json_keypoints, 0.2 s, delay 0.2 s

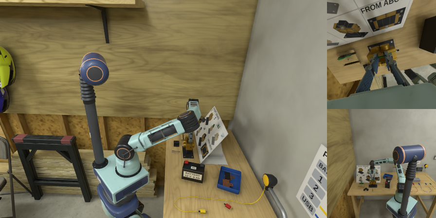R 550 -6 986, 1 -1 -100, -68 -74 0, 22. Camera -343 -733 1781, 58 68 -44, 76 -64 2
{"arm": {"points": [549.1, -4.1, 1105.7, 564.6, 10.0, 985.7, 536.1, -21.1, 985.8]}}

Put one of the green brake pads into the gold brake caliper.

{"arm": {"points": [550.0, -4.8, 1103.2, 571.6, 16.2, 983.2, 530.8, -28.2, 983.2]}}
